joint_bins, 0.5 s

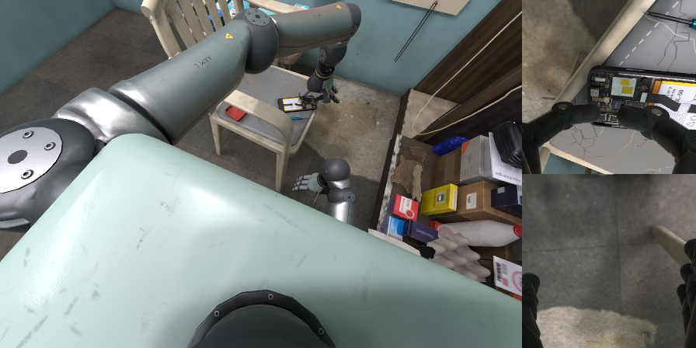R joints -11 -4 -15 114 -26 -106 -51, 369 -91 330, 0 0 -100, 0 100 0, 126, tips 0 -75 145, 23 74 147, 0 74 147, -23 74 147. L joints 85 -3 -103 34 -73 1 70, 702 61 453, 14 3 -99, -52 85 -5, 13, tips 0 16 129, 23 -100 131, 0 -14 130, -23 -103 129. Torso joints 333. Camera 104 23 1033, 33 15 -93, 42 -91 0

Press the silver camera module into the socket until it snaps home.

128 128 128 128 128 128 128 255 128 128 128 128 128 128 128 128 128 128 128 128 125 112 100 105 136 152 128 25 128 128 128 128 128 128 128 128 128 128 128 128 128
